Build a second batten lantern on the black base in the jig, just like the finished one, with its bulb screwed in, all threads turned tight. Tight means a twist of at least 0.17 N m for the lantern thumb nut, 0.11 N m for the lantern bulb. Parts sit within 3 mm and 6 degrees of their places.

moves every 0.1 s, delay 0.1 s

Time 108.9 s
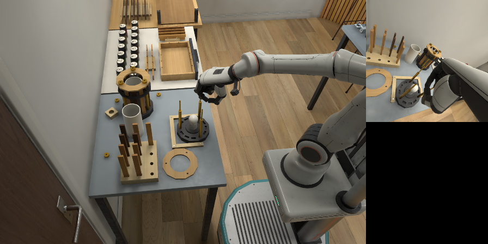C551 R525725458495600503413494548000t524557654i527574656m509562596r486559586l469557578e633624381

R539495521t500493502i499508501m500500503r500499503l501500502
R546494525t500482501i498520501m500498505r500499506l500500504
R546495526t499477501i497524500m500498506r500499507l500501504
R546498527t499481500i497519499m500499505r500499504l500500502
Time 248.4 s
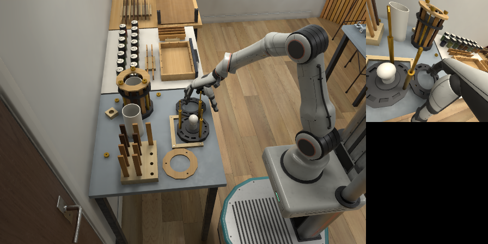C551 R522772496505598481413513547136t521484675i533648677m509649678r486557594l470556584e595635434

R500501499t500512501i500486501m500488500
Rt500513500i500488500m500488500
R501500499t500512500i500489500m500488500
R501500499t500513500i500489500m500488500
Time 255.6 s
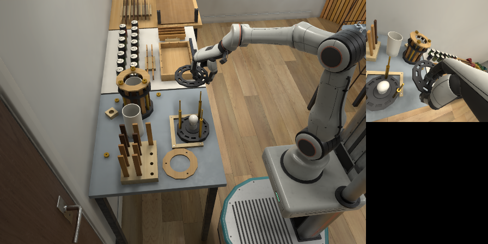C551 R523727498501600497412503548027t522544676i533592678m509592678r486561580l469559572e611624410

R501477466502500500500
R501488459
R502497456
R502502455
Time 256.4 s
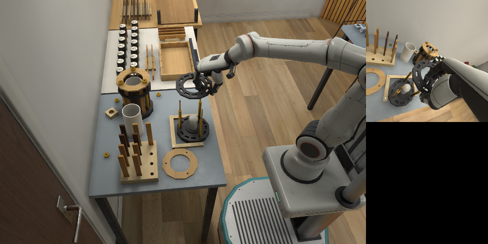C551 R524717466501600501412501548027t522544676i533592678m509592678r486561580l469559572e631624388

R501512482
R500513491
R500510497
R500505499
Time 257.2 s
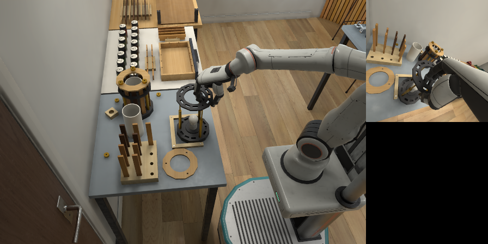C551 R525723457501600500412501548027t521544676i533592678m509593678r486561580l469559572e634624387

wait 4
R500506501500500501500
R500511501
R500511501
R500506501
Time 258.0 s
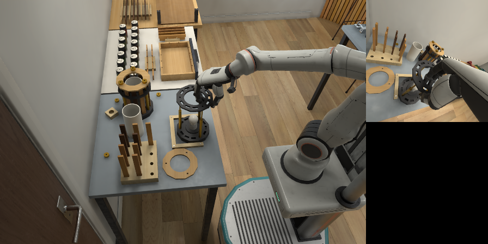C551 R525726457501600499412501548027t521544676i533592678m509593678r486561580l469559572e633624387

R500504500
R500504499
R500504499
R500504500
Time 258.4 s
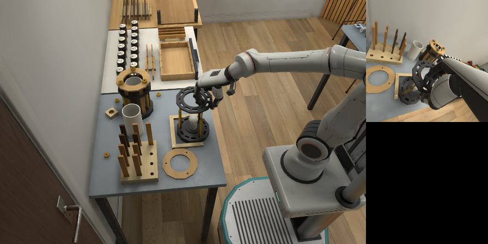C551 R525728457501600499412501548027t521544676i533592678m509593678r486561580l469559572e632624388

R500502500
hold
hold
hold
hold
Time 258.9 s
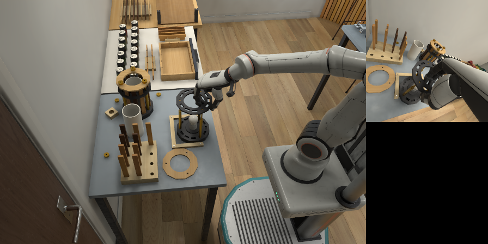C551 R525730457501600499412501548027t521544676i533592678m509593678r486561580l469559572e632624389

R501505500
R501511500
R500514500
R500513500
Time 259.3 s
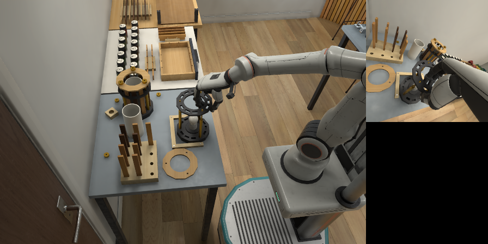C551 R525733457501600499412501548027t521544676i533592678m509593678r486561580l469559572e631624389

R501513500
R501513500
R500513500
R500512499
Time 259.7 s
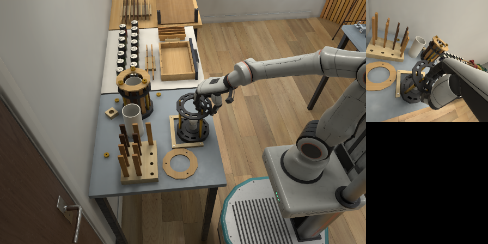C551 R525739457501600499412501548027t521544676i533592678m509593678r486561580l469559572e628623391

R501511499
R501510500
R500507500
R500504500
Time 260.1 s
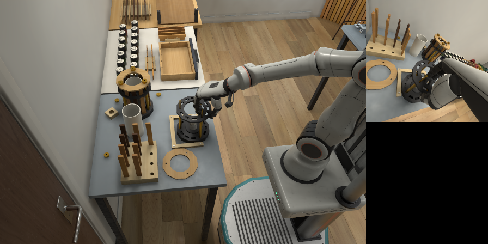C551 R525744457501600499412501548027t521544676i533592678m509593678r486561580l469559572e626623393

R500501500
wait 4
R500500499t501518495i499491497m499491496
Rt499500500i500499500m500499500
Rt500499500i500501500m500501500
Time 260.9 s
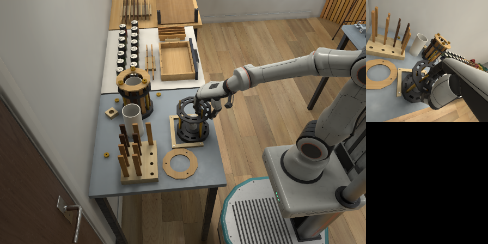C551 R525745457501600500412501548028t521543676i533592678m509593678r486561580l469559572e625623394

Rt500499500i500502500m500501500
Rt500499500i500502500m500502500
Rt500498500i500503500m500503500
Rt500492500i500507500m500507500r500499502l500498504
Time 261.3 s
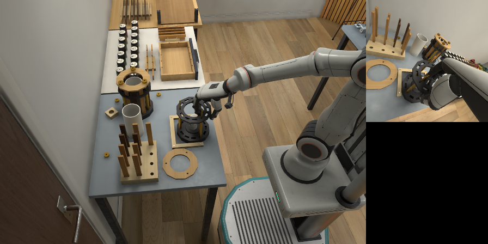C551 R525745457501600500412501548033t521541676i533595678m509595678r486561580l469559572e625623394

Ri501506500m500505500r500497509
Ri501503500m500502500r500499507l501497508
Rr500499504l501498506
Ri500499500r500500503l500500505
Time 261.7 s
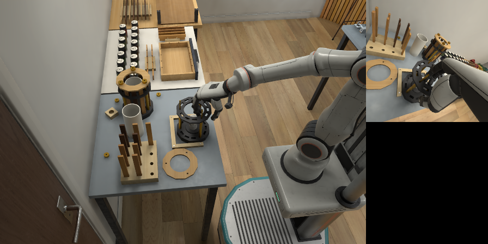C551 R525745457501600500412501548046t521533676i534601678m509600678r486559587l469556579e625623394

Rl500500502
Rr500500503l501500503
Rr500500503l501500502
Rr500500503l501500502
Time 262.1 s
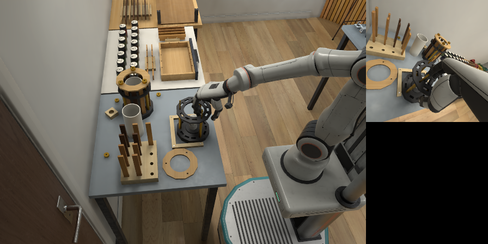C551 R525745457501600500412501548045t521533676i534600678m509600678r486558590l469556583e625623394

R501489500
R501468500r500499502
R500452501
R500449501
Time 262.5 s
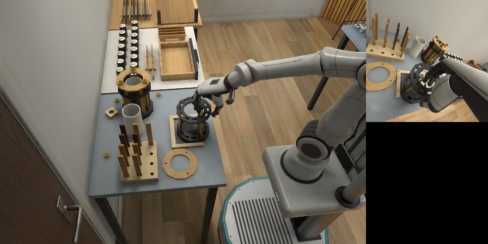C551 R525736457500600500412500548045t521533676i534600678m509600678r486558593l470556584e629623391

R500460500
R500481500499500499500
hold
hold
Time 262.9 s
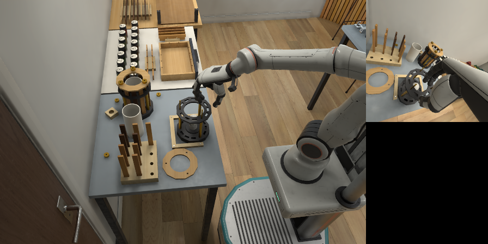C551 R525723457500600500412501548045t521533676i534600678m509600678r486557593l470556584e635625387

hold
Rt500499501i500502501m500499499
Rt500489502i498514503m499487492
Rt500472503i495532503m498469469
Rt500459499i493540499m499468448
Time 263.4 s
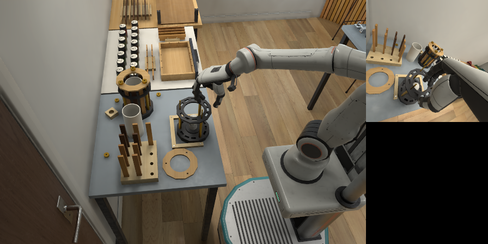C551 R525723457501600499412501548052t521527678i533608680m508592673r486557593l470556584e634624387

Rt501467498i490533495m502478442
Rt501477496m502492465
Rm501498481
Rm500499493
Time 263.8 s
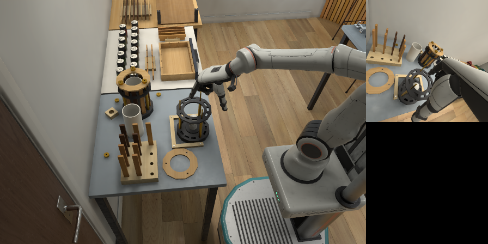C551 R525723457501600499412501548097t522487676i522647677m509562612r486557593l470556584e634624387

Rm500500495
R496498498500502500500t500507501i500495501
R489495495500504500500t500513502i500489502
R484493493501505500500t500516501
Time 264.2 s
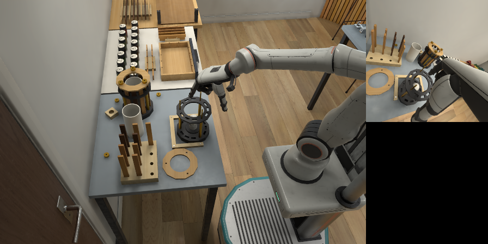C551 R524723457501600499413501549097t522486675i522647677m509562606r486557593l470556584e634624387

R482492493501506500500t499513500i499489500
R481494492501507500500t499510500i499489500
R479498491500508500500t500511500i500490500
R478501490500508501500t500513500i500489500
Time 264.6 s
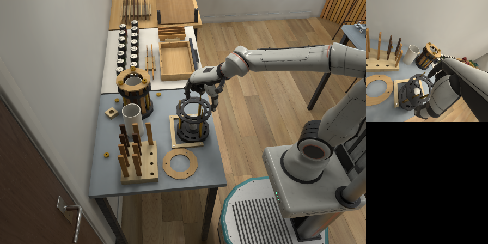C551 R516720453501600500419501558069t521505677i521629678m509562606r486557593l470556584e633624390

R477502490501508501500t500511500i500489500
R477501490501508501500t500510500i500489500
R477501490500508501500t500509500i500489500
R477501490500508501500t500509500i500489500
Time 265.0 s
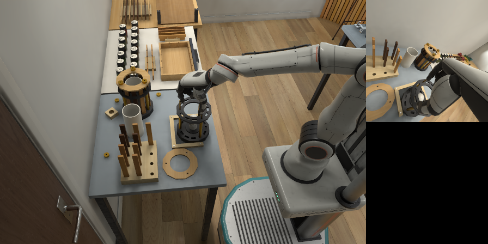C551 R506721448500600501427500568049t521519677i521616678m509562606r486557593l470556584e627623395

R478502490501508500500t500509500i500488500
R478502490501508500500t500509500i500487500
R478502490500508501500t500509500i500487500
R478501491500508501500t500510500i500487500
